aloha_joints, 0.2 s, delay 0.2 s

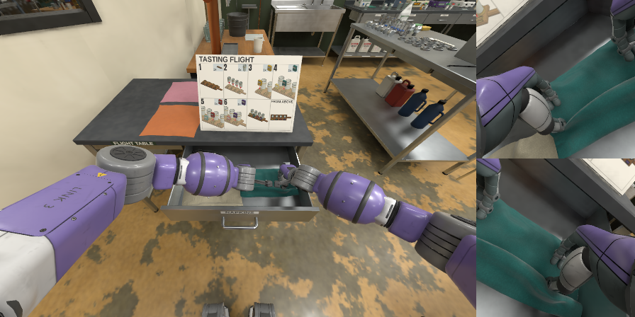R joints 60 43 -68 92 18 -52 63, 519 -191 731, -1 0 -100, 100 -1 -1, 24, tips 16 28 124, 21 66 125, 4 66 125, -13 67 122. L joints 88 10 -110 77 26 -60 97, 520 -33 732, -1 0 -100, -100 0 1, 24, tips 15 -28 125, 21 -66 125, 4 -67 125, -13 -67 122. Torso joints 450. Base. Head 0 50. Camera 155 0 1331, 64 0 -77, 0 -100 0
[1.536, 0.177, -1.917, 1.346, 0.462, -1.051, 1.700, 0.25, 0.015, -0.028, 0.125, 0.021, -0.066, 0.125, 0.004, -0.067, 0.125, -0.013, -0.067, 0.122, 1.049, 0.755, -1.194, 1.602, 0.317, -0.914, 1.099, 0.24, 0.016, 0.028, 0.124, 0.021, 0.066, 0.125, 0.004, 0.066, 0.125, -0.013, 0.067, 0.122, 0.450, 0.000, 0.000, 0.000, -0.001, 0.871]

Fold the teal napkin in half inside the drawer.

[1.534, 0.175, -1.914, 1.337, 0.470, -1.046, 1.693, 0.31, 0.015, -0.023, 0.124, 0.022, -0.072, 0.125, 0.004, -0.072, 0.125, -0.013, -0.072, 0.122, 1.051, 0.752, -1.195, 1.595, 0.327, -0.913, 1.093, 0.33, 0.015, 0.021, 0.124, 0.021, 0.073, 0.125, 0.004, 0.072, 0.125, -0.013, 0.073, 0.122, 0.450, 0.000, 0.000, 0.000, -0.002, 0.871]
